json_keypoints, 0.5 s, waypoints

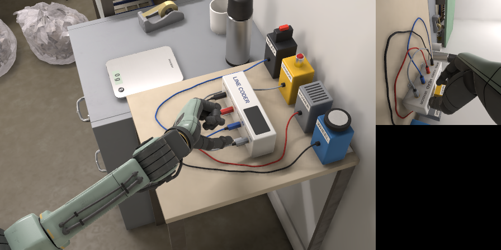R 483 370 113, 77 26 -58, -30 95 3, 19, tips 19 29 149, 20 84 150, 8 52 85, -14 50 75. Camera 463 -297 1029, -5 60 -80, 100 3 -4
{"arm": {"points": [390.4, 338.9, 183.1, 488.8, 351.5, 112.8, 477.0, 389.1, 114.0], "thumb": [19.3, 29.4, 148.5], "index": [20.2, 83.5, 150.1], "middle": [8.4, 52.3, 85.0], "ring": [-13.7, 49.5, 75.5]}}

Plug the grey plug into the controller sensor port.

{"arm": {"points": [346.3, 323.4, 231.0, 445.6, 333.1, 160.5, 432.0, 376.6, 162.0], "thumb": [19.5, 25.1, 148.6], "index": [20.0, 87.4, 149.9], "middle": [8.2, 52.5, 89.5], "ring": [-13.7, 48.5, 79.5]}}
